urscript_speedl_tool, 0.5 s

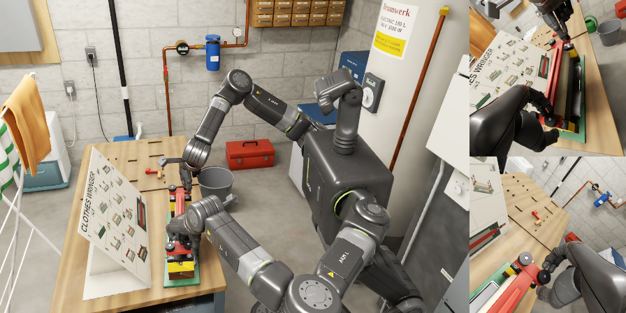R -143 726 944, 0 100 0, -32 0 95, 31, tips 15 24 124, 24 70 125, 7 70 125, -10 41 61, -22 40 55. L -107 727 676, 1 100 0, 67 -1 -74, 29, tips 15 -25 124, 24 -69 126, 6 -69 125, -10 -41 56, -22 -42 51. Base. Camera 881, 2 54 84, 100 -3 0

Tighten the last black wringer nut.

speedl(in_tool([0.001, 0.001, 0.001, -0.01, -0.01, -1.72]), a=5) # right
rq_move(174) # right
set_thumb([0.000, 0.000, 0.000]) # right
set_index([0.000, -0.002, 0.000]) # right
set_middle([0.000, 0.000, 0.000]) # right
set_ring([0.000, 0.000, 0.005]) # right
set_little([0.001, 0.001, 0.005]) # right
speedl(in_tool([-0.001, -0.002, -0.001, 0.01, 0.01, -1.73]), a=5) # left
rq_move(174) # left
set_thumb([0.000, 0.002, 0.000]) # left
set_index([0.000, -0.002, 0.000]) # left
set_middle([0.000, 0.000, 0.000]) # left
set_ring([0.001, 0.003, 0.015]) # left
set_little([0.000, 0.004, 0.009]) # left
set_base([0.000, 0.000, 0.000])
